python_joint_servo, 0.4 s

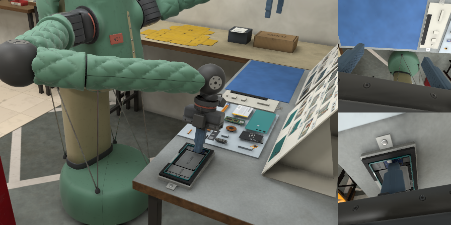R joints 101 54 -104 105 -95 91 -49, 776 -342 30, 3 -21 -98, 99 17 0, 0. L joints 119 56 -95 107 -69 104 -128, 694 316 317, 0 0 -100, 0 -100 0, 110. Torso joints 490. Camera 1212 -1102 600, -52 72 -46, 80 60 3
right.servo_j([1.761, 0.936, -1.820, 1.832, -1.651, 1.587, -0.851])
right.gripper.move(0.000)
left.servo_j([2.078, 0.986, -1.652, 1.859, -1.206, 1.812, -2.235])
left.gripper.move(0.110)
torso.move(0.490)

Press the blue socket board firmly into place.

right.servo_j([1.746, 0.933, -1.825, 1.827, -1.660, 1.573, -0.851])
left.servo_j([2.076, 0.983, -1.653, 1.854, -1.207, 1.812, -2.237])
